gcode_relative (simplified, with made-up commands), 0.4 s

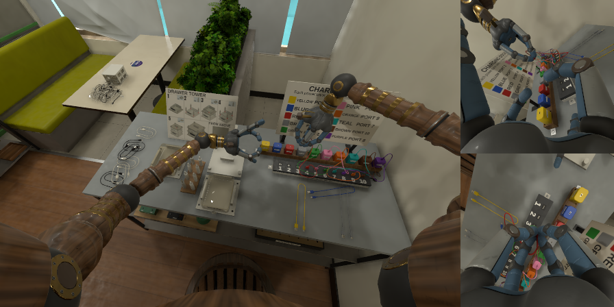R 652 -342 226, -14 24 -96, 85 -46 -24, 1, tips 0 -11 178, 12 1 178, -3 10 179, -14 -3 178. L 650 -152 209, -9 -100 0, -100 9 0, 40, tips 0 30 163, 146 0 157, 0 -30 163, -146 0 157. Base. Head 0 54. Camera 110 -5 886, 58 0 -81, 0 -100 0

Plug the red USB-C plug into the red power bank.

T1 G91 G1 X74.4 Y3.8 Z-48.3 A-11.8 B-6.9 C12.3 S0.0
T1 M100 (thumb) 0.0 1.1 -1.0
T1 M100 (index) -1.1 0.0 -1.0
T1 M100 (middle) -0.1 -1.1 -1.0
T1 M100 (ring) 1.0 0.0 -1.0
T2 G91 G1 X1.0 Y1.4 Z-0.7 A0.0 B0.0 C0.0 S41.1
